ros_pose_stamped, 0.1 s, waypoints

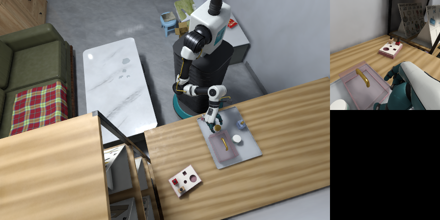R 416 -399 134, 56 0 -83, -1 -100 0, 37, tips 15 11 124, 15 82 126, 6 43 74, -10 40 66, -22 39 59. Base. Camera 502 -802 1141, -36 25 -90, 71 69 -10
pose: {position: {x: 0.4163, y: -0.3991, z: 0.1343}, orientation: {x: 0.955, y: -0.003, z: 0.296, w: 0.001}}
gripper: {position: 0.0368}
thumb: {thumb_x: 0.0152, thumb_y: 0.0111, thumb_z: 0.1244}
index: {index_x: 0.0153, index_y: 0.0822, index_z: 0.1257}
middle: {middle_x: 0.0063, middle_y: 0.0434, middle_z: 0.0742}
ring: {ring_x: -0.0100, ring_y: 0.0405, ring_z: 0.0657}
little: {little_x: -0.0218, little_y: 0.0394, little_z: 0.0592}
base: {forward: 0.0000, left: 0.0000, turn_left: 0.000}

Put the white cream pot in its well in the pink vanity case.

pose: {position: {x: 0.4145, y: -0.4001, z: 0.1347}, orientation: {x: 0.956, y: -0.005, z: 0.293, w: 0.001}}
gripper: {position: 0.0371}
thumb: {thumb_x: 0.0153, thumb_y: 0.0111, thumb_z: 0.1244}
index: {index_x: 0.0155, index_y: 0.0819, index_z: 0.1255}
middle: {middle_x: 0.0063, middle_y: 0.0436, middle_z: 0.0738}
ring: {ring_x: -0.0099, ring_y: 0.0409, ring_z: 0.0654}
little: {little_x: -0.0210, little_y: 0.0389, little_z: 0.0594}
base: {forward: -0.0483, left: -0.0018, turn_left: 0.075}
